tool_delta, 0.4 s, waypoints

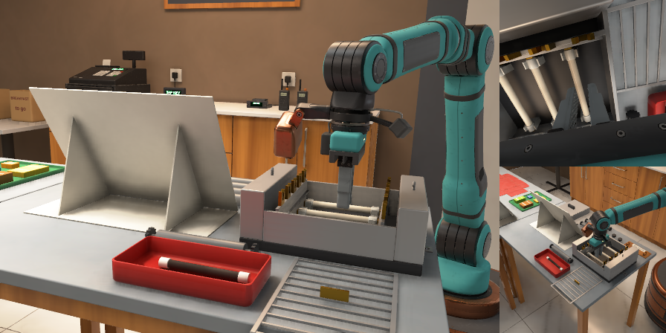R 170 216 751, 0 100 1, -33 1 -94, 17. Camera 296, 1 21 98, 100 -3 0

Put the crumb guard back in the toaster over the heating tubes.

R514650502500500500500
